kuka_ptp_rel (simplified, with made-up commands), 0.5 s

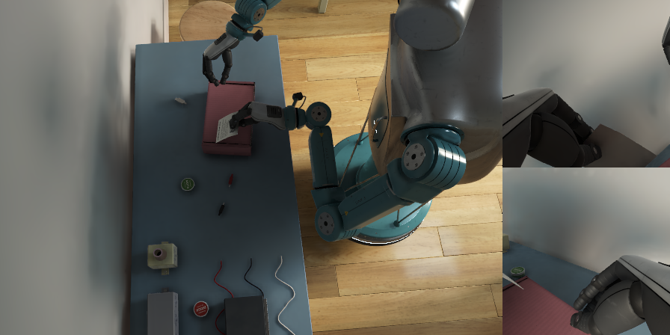R joints 74 42 -74 92 73 -32 38, 605 -81 127, -8 57 -82, 95 29 10, 3, tips 15 38 124, 21 56 125, 4 56 125. L joints 40 19 -70 117 -56 -87 72, 538 73 172, 78 16 -61, -60 -6 -79, 0, tips 15 -38 124, 21 -49 125, 4 -50 125. Torso joints 183. Base. Camera 434 581 1221, 4 -34 -94, -99 -10 -1

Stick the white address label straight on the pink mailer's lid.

R: PTP_REL {A1 -0.03, A2 -0.06, A3 -0.02, A4 -0.09, A5 0.02, A6 0.03, A7 -0.05}
R: GRIP(3.0)
L: PTP_REL {A1 3.39, A2 -12.46, A3 -2.35, A4 -14.55, A5 -1.38, A6 1.73, A7 2.20}
L: SET_middle({middle_x 0.0, middle_y 0.8, middle_z -1.0})
